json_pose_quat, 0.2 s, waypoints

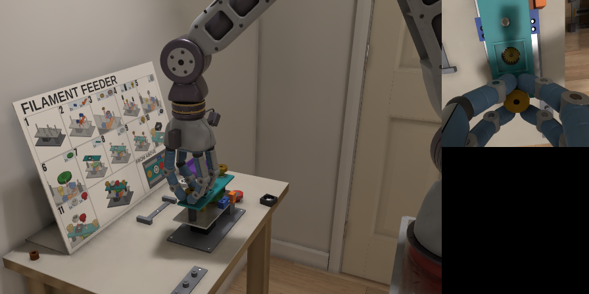R 762 139 115, 0 0 -100, -99 11 0, 0, tips 19 -5 148, 18 9 147, -18 12 147, -18 -8 147. Base. Camera 396 762 495, 41 -83 -37, -90 -44 -1
{"arm": {"position": [0.762, 0.139, 0.115], "rotation": [0.000, -0.668, 0.745, 0.002], "gripper": 0.000, "thumb": [0.019, -0.005, 0.148], "index": [0.018, 0.009, 0.147], "middle": [-0.018, 0.012, 0.147], "ring": [-0.018, -0.008, 0.147]}, "base": [0.000, 0.000, 0.000]}

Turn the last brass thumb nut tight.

{"arm": {"rotation": [0.001, -0.463, 0.886, 0.002], "thumb": [0.019, 0.004, 0.142], "index": [0.018, -0.003, 0.140], "middle": [-0.018, -0.005, 0.140], "ring": [-0.018, 0.005, 0.140]}}
